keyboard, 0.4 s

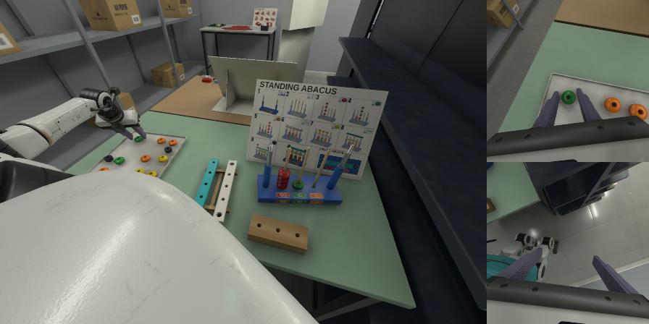R 366 205 -200, 0 100 0, 70 0 -72, 128. L -469 463 645, -9 87 49, 98 1 17, 44. Base. Head 46 44. Camera 492, 0 69 72, 100 0 0

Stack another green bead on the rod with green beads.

L> f4 x40
